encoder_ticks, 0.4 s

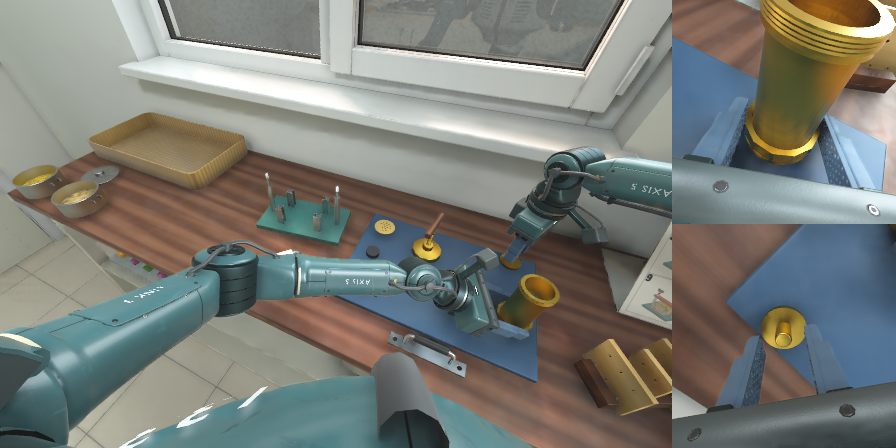R joints 92 39 -114 70 -81 70 -17, 559 -290 50, 0 -1 -100, -73 69 -1, 35. L joints 55 0 -89 71 -87 18 -40, 417 -257 29, 7 -91 -42, -100 -8 0, 60. Torso joints 383. Base. Camera 109 15 513, 70 13 -70, 18 -98 0
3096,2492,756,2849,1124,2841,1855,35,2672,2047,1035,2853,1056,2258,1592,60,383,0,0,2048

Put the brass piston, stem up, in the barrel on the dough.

3080,2487,753,2843,1117,2826,1857,35,2674,2046,1033,2852,1054,2257,1596,51,383,0,0,2048
